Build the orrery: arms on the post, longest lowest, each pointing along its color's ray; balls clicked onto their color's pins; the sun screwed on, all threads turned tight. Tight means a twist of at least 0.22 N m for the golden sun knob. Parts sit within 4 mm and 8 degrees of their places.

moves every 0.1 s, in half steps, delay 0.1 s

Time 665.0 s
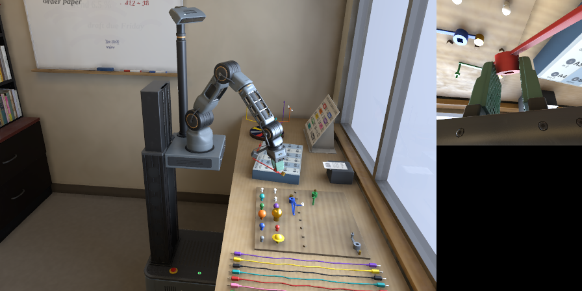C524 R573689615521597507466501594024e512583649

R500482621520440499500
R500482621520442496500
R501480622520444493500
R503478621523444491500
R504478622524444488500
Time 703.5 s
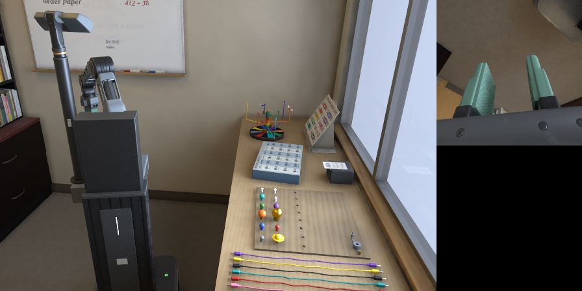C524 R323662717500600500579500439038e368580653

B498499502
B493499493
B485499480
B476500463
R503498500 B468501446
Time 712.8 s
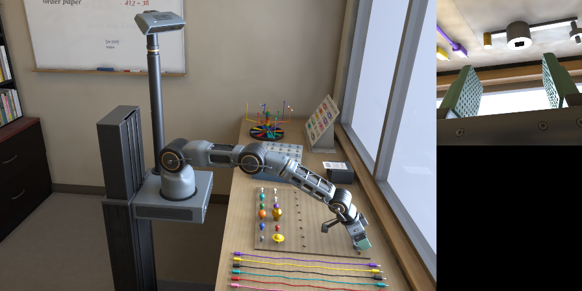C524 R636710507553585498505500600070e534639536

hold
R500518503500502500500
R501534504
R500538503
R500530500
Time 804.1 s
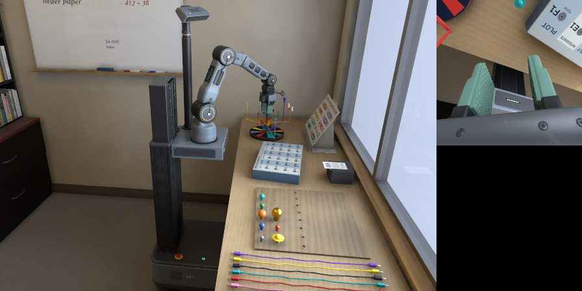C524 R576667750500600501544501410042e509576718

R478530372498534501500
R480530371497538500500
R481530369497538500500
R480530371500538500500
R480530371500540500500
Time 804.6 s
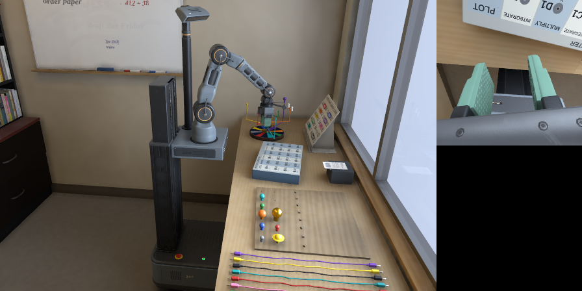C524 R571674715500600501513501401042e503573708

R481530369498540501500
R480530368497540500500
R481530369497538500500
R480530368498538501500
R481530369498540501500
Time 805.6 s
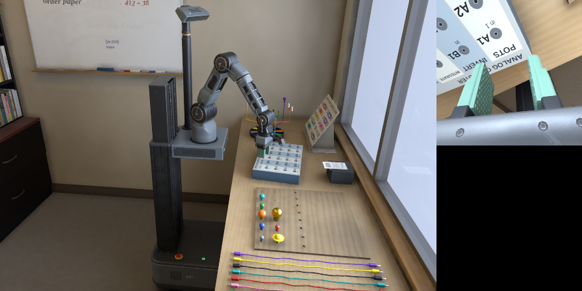C524 R560691646500600501443501418042e512579684

R482536371497536500500
R483538368498534501500
R481540369498530501500
R482542371499522498500
R485542389499514498500
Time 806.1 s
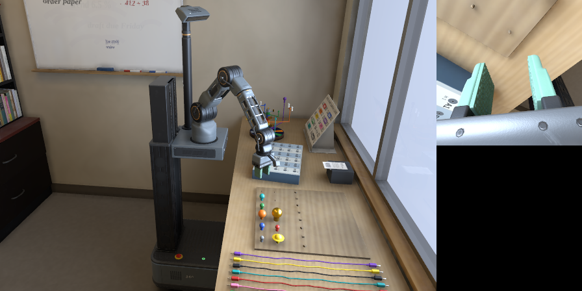C524 R555701611500600501421500438042e516592663

R488544408
R492540441498502501500
R497532469
R501518489
R502510496
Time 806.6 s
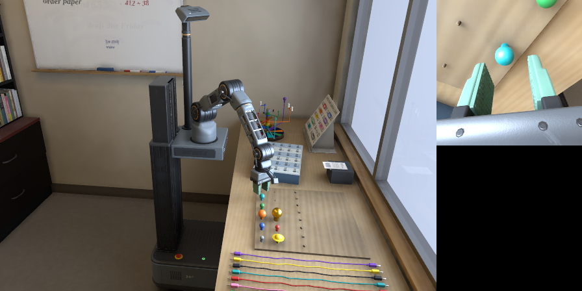C524 R552711594500600500419500442042e517605649

hold
hold
hold
R506516500
R511532501
R511538501
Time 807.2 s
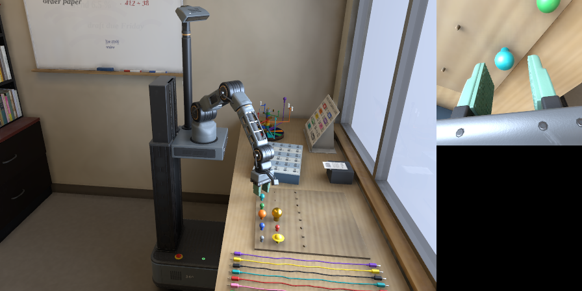C524 R553713594500600500419500442042e518607649

R506532500
R500520500
hold
hold
R500498500500502500460
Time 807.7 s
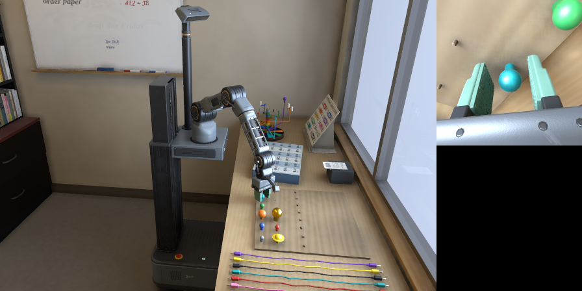C524 R554719594500600500419500442042e520612647

R500500500500502500460
R500500500500500500460
hold
R500500500500500500462
hold
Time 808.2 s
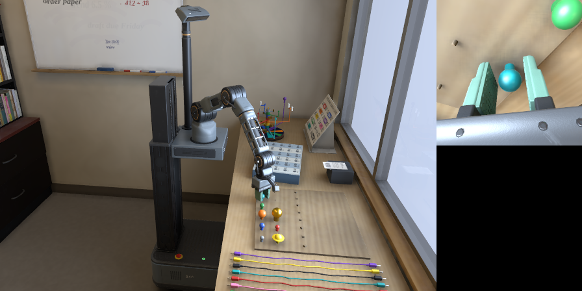C524 R554719594500600500418500442028e520611647

hold
hold
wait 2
R500486503
R501472507
R506462526500498500500
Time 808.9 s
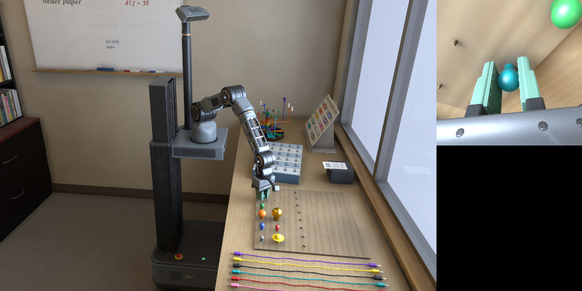C524 R554718594500600500418500442022e520611647

R513458549500496500500
R519454578500486500500
R525450604500474500500
R529452617500460500500
R528454620501446502500
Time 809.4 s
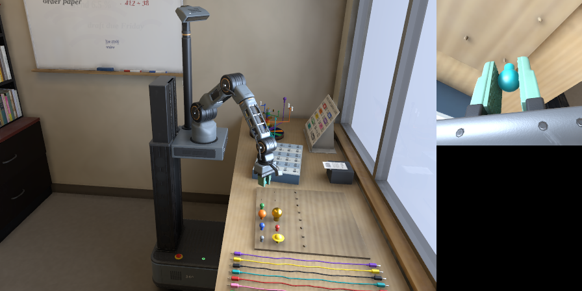C524 R558707610500600499425500434022e520597658

R528456623501434502500
R529458624503428500500
R531460626503424500500
R531460626501424502500
R529460624500424500500
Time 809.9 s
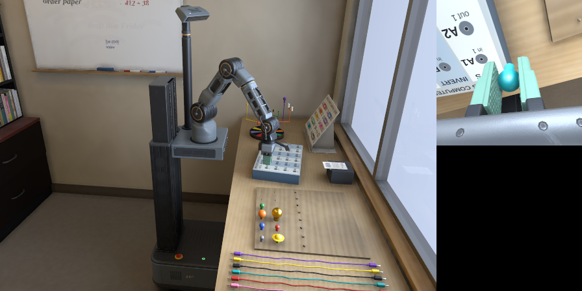C524 R566695643500600500475500403022e518584679

R531462626502424499500
R531462626503426500500
R531462623501426502500
R531462626501424502500
R531464626501424502500
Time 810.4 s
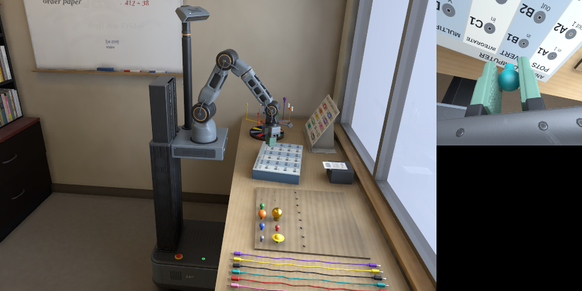C524 R573685677500600499542499409022e513577695

R532464625502424499500
R533466626502424499500
R532466628501426502500
R532466628501426502500
R532468628503430500500
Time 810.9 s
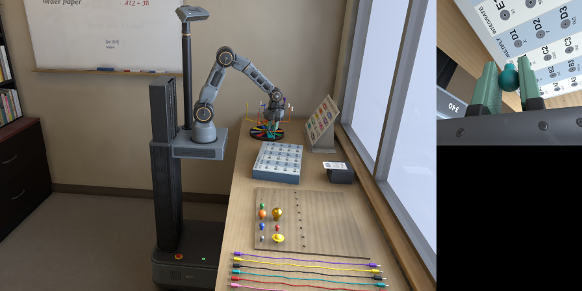C524 R581675710500600499590500456022e512576706

R532470628503436500500
R532474625500452500500
R531480620500466500500
R526490601502480499500
R519500578503490500500
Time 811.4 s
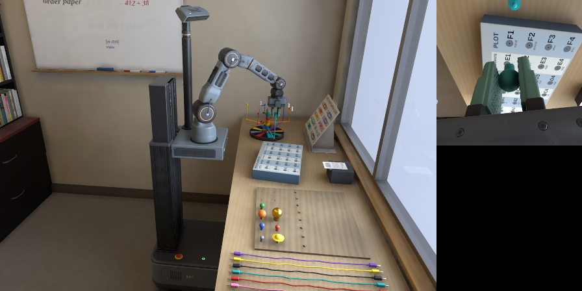C524 R589668743500600499600500505022e518580717

R512514545
R506520519
R504516505
R501508502
hold
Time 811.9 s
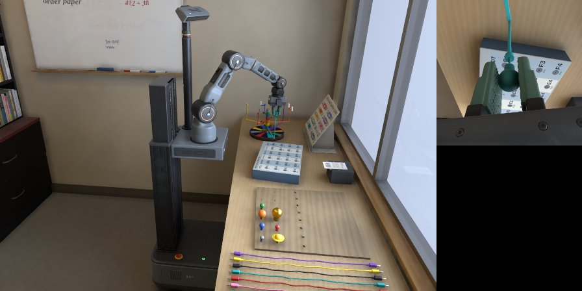C524 R592671755500600500600500510022e522583723

hold
hold
R500502497
R499506498
R499508498
R500510500
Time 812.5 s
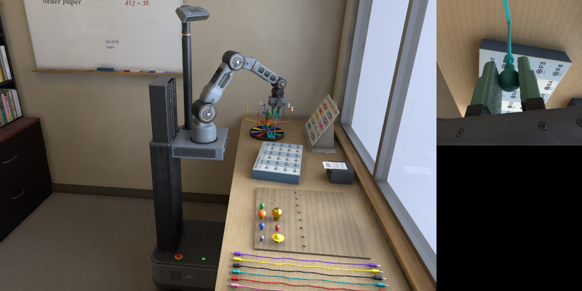C524 R592672754500600500600500510022e522583723

R500510500
R500510500
R500514494503500500500
R502520490507500499500
R501522489510500499500
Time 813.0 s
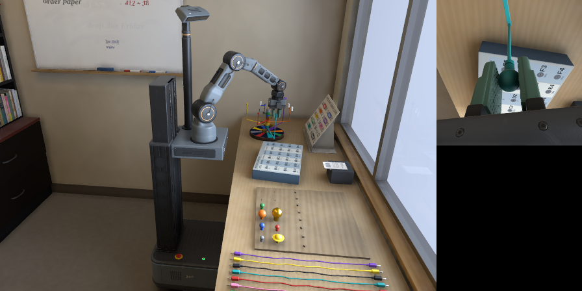C524 R592675754500600502600500510022e523584723

R499522490508500501500
R499526490507500502500
R501530492507500502500
hold
R500520500
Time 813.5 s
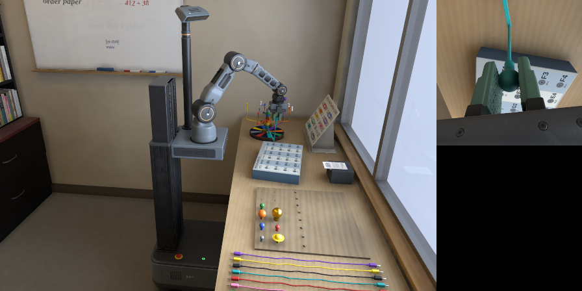C524 R592679752500600510600500510022e525584721

R498506504494500500500
R498488510490500501500
R498478513487500500500
R499474514486500499500
R499480508
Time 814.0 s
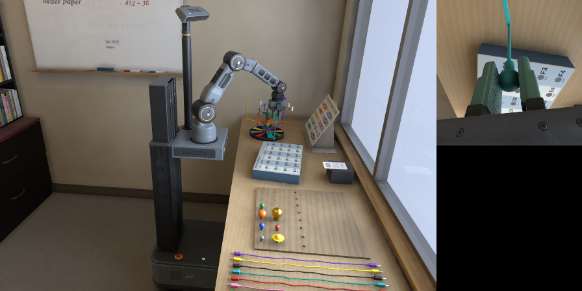C524 R592676754500600503600500509022e524584722

R500488503497500500500
hold
R500494497
hold
hold
R500496497500500500511
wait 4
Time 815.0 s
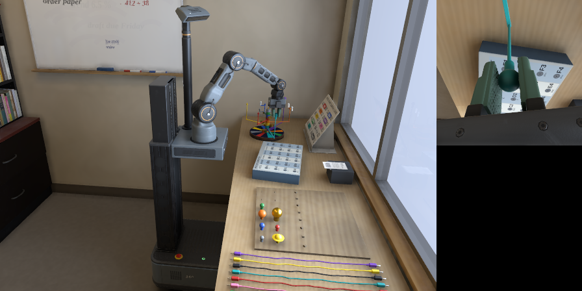C524 R592674755500600500600500509022e523584723

hold
R500496500
R500484500
R499470498
R499464496
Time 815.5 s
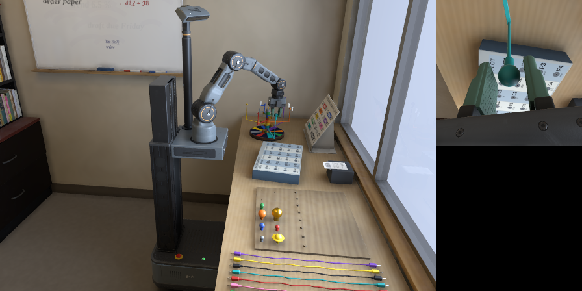C524 R592672755500600500600500509033e522584723

R497466487500500500519
R492476462
R484488435500504500500
R477500404499510498500
R474508383497516497500
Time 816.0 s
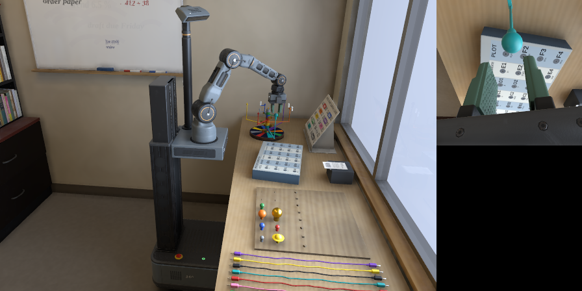C524 R590665747500600500600500508037e517580718

R472514374496526495500
R472518371496536493500
R471520370494544490500
R472520371495550488500
R472522371497552487500
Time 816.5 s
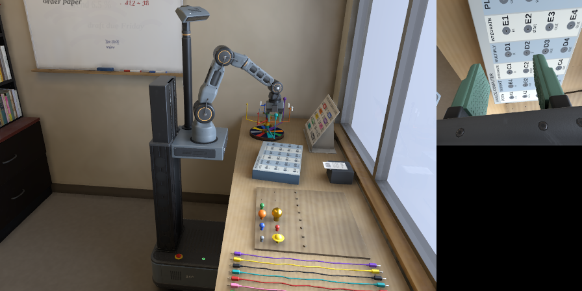C524 R583669714506600497598494481052e508574708

R472522371496554485500
R472524371496554485500
R474524370498554486500
R474524370500552484500
R474524370500552482500
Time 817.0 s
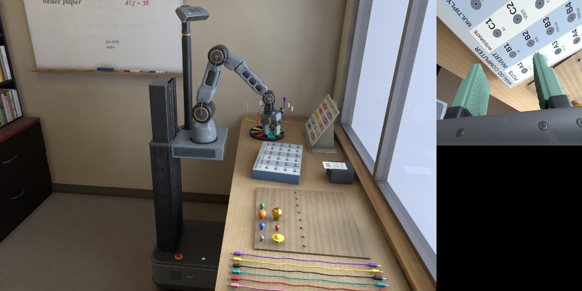C524 R575675679515598490576482438052e503573700

R472526371502552480500
R472526371503554482500
R474526370504554481500
R475524372504552481500
R473526369506552479500
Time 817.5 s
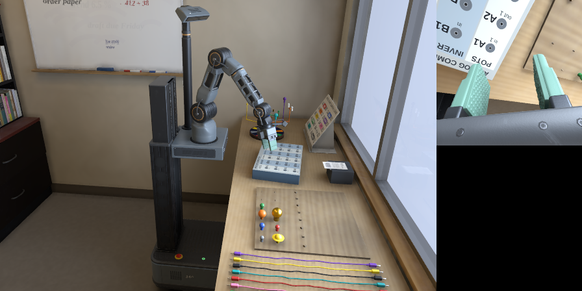C524 R568681645525595483535475410052e505575689

R473526369508550478500
R473528369508550478500
R474528370508550478500
R475530369509550477500
R474530370511548475500
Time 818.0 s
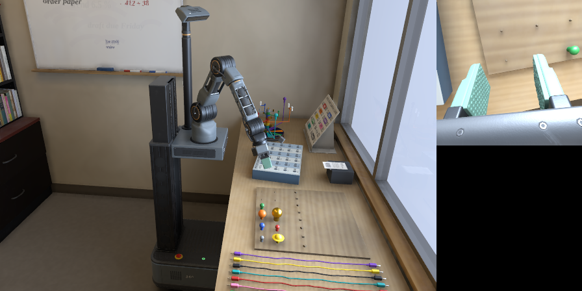C524 R561689611534591477486480403052e508583671

R474530373512544477500
R474532373510538481500
R475534372507530484500
R476538376505522488500
R478538390504514492500
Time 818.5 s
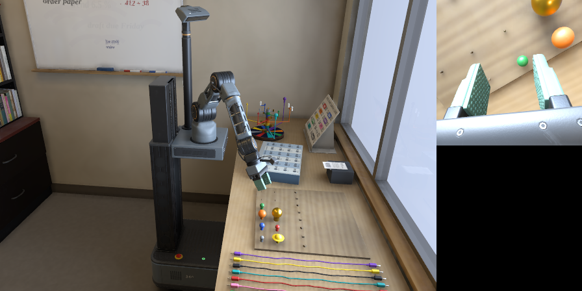C524 R554697577541587471449496414052e507598650

R482538413500508494500
R489534444500504497500
R497530471
R499520490
R500510497
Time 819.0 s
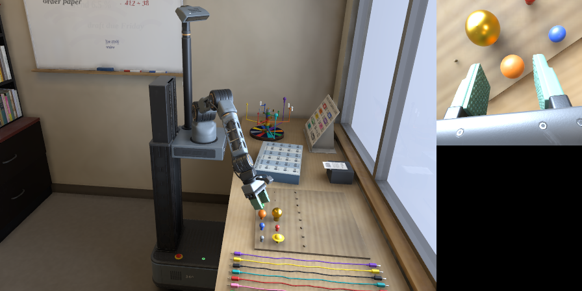C524 R549706557543585471443500418052e505614638

hold
hold
hold
hold
R503520500
R506540500
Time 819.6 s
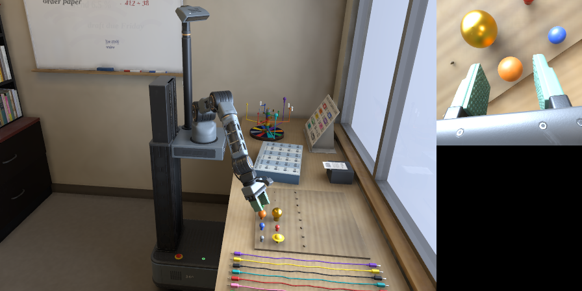C524 R549708557543585470443500418052e506615638

R504546502
R500538500
R500522500
hold
hold
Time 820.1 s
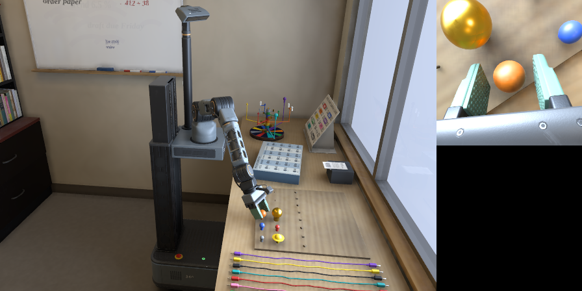C524 R550717557543585470443500418052e507621635

R500498500500500500460
R500500500500500500460
R500500500500500500460
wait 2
R500500500500500500460
R500500500500500500464
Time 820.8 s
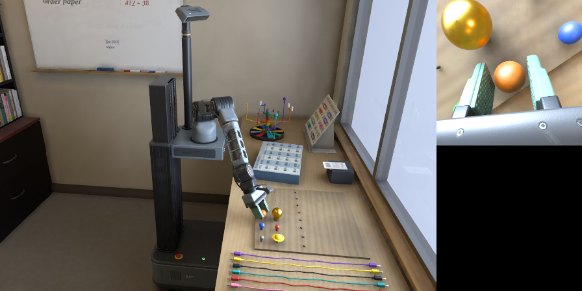C524 R550717557543585470443500418036e507621635

hold
hold
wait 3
R501486502
R502470506
R510460528
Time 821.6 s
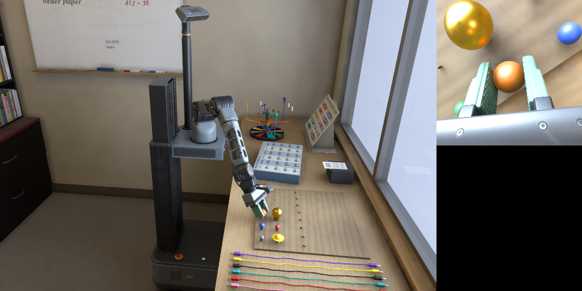C524 R550715557543585470443500418032e507621635

R522458554500498500500
R537456584500496503500
R544458604501492504500
R547462617501488504500
R550466620502484506500
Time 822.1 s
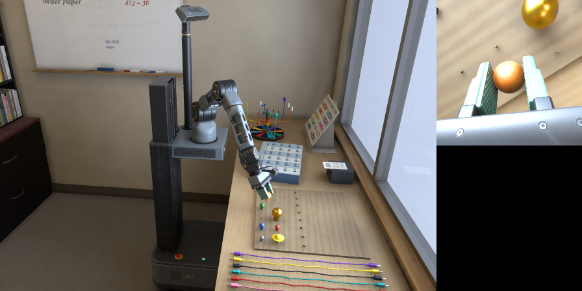C524 R558704577542586472446498416032e510605646

R552468624502478509500
R552470624502474509500
R551472625502472509500
R550474628502470512500
R552474629503466510500
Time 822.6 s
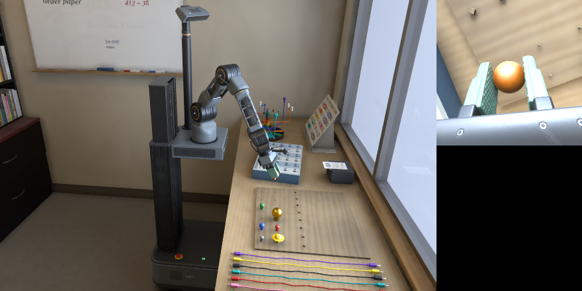C524 R571695610541589481466496406032e514590663

R552474626503466510500
R549474623504468507500
R549474626504466507500
R547474630505466506500
R546472629504466505500
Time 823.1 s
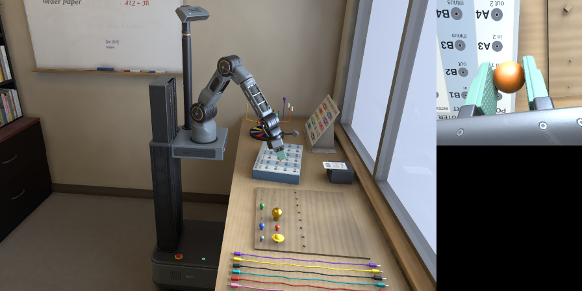C524 R584688644537593495496496400032e516582680

R546472629504466505500
R545472630505466503500
R543472631504466502500
R543472631506466500500
R540472631506466500500
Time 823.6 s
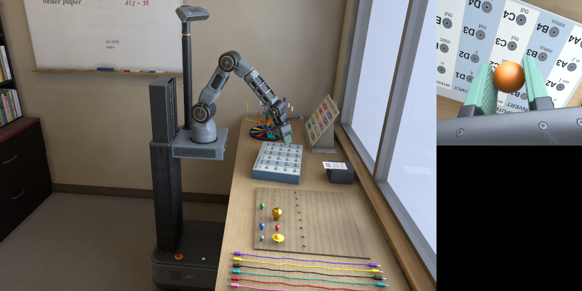C524 R596681678533594508526499403032e517579693

R539472632506464500500
R537470634506464498500
R536472632506466498500
R534472633507466496500
R534472636507466496500
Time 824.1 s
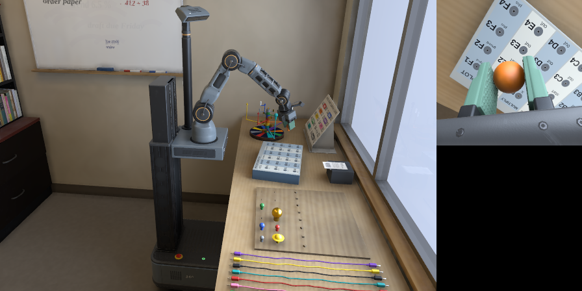C524 R605674713529593522555503416032e519579703

R533472632506468495500
R531472633508468494500
R530470634509466492500
R528472636508466491500
R528474636506470492500
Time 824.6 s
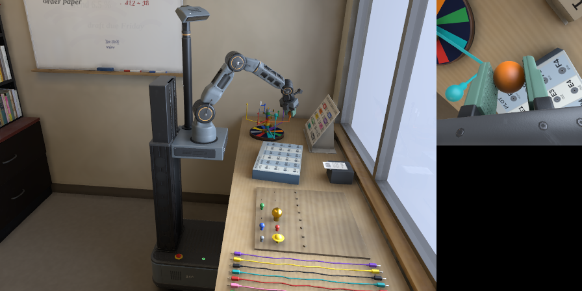C524 R613666749525590536577504437032e525583713

R528476636506474492500
R530478634506476492500
R530482634506480492500
R530490634506486495500
R529498630505490496500
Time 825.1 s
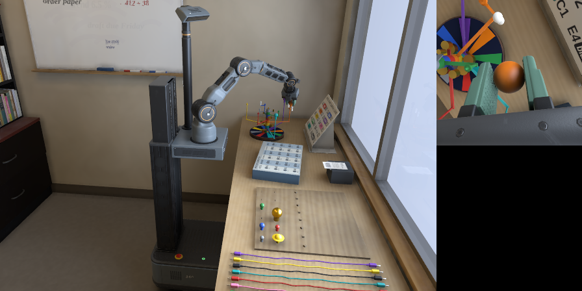C524 R620661784522586545589501455032e533592726

R525512610
R520526585
R511534551502498499500
R507534520
R504522505502500499500
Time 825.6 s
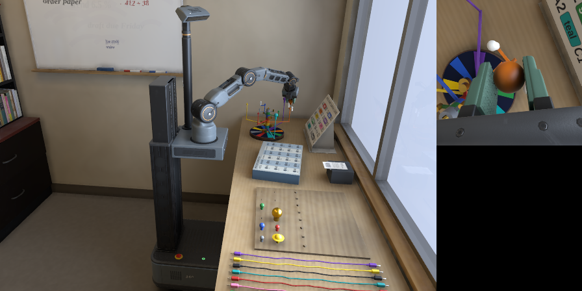C524 R624666807521586547591500459032e541609740

R502512499
R500504500
hold
hold
hold
R498504501
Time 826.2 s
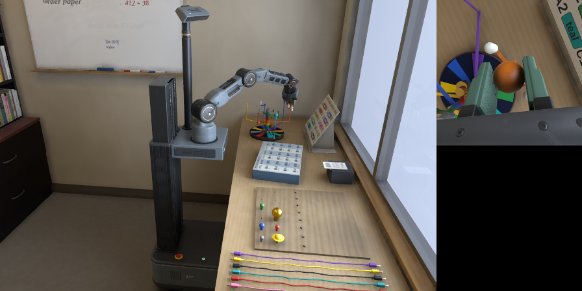C524 R624668807522585548591500458032e542611740

R498508501
R498510501
R500510500
R499510498
R500510500
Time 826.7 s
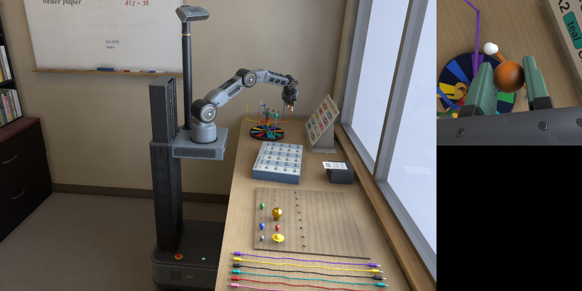C524 R624670807522585548591500458032e542611740

R503514500498500504500
R507518502499500508500
R510520502501500510500
R507520502499500508500
R507526502498500507500
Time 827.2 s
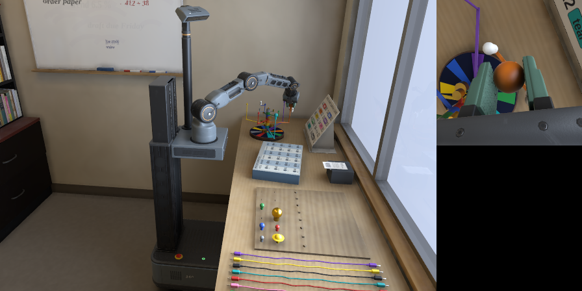C524 R625674808517586548591505458032e544616741

R505532503498500507500
hold
hold
R497512500499500498500
R493500498498500494500
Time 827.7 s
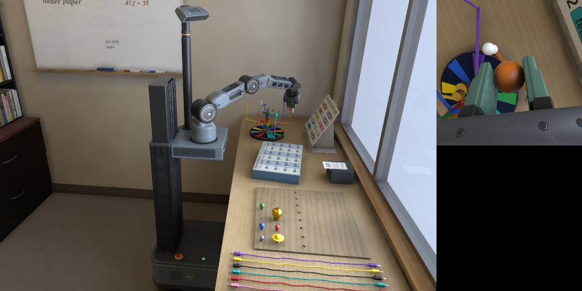C524 R626675808515587548591508458032e546621742

R489490496498500488500
R486484496500500487500
R489486499
R496490501
hold
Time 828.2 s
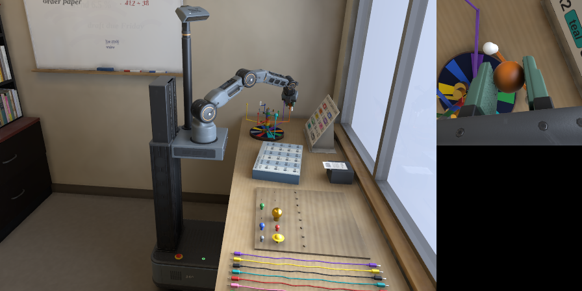C524 R624671807522585547591500458032e542611740

hold
R499498498
hold
hold
R500494500
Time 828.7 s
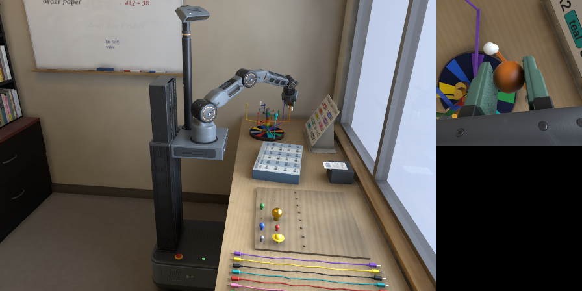C524 R624671807522585547591501458032e542611740

R500488500
R500486500
R499488498
hold
R502496499
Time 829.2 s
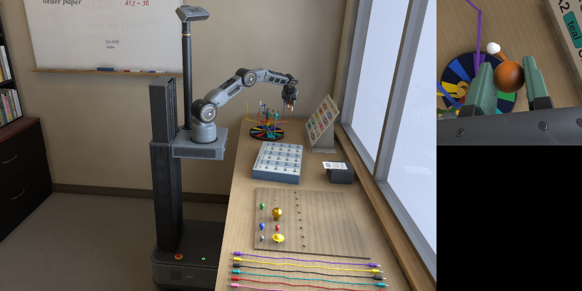C524 R624668807521585547591501458032e541610740

hold
R500500500
hold
R500504500
R503510500
R503512500
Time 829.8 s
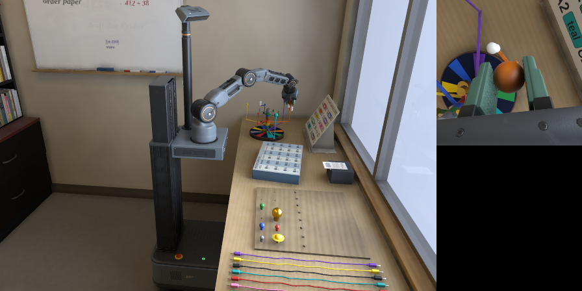C524 R624669807521585547591501458032e542610740

R502510499
R499508498
R500510500
R504514502500500503500
R508518501499500508500
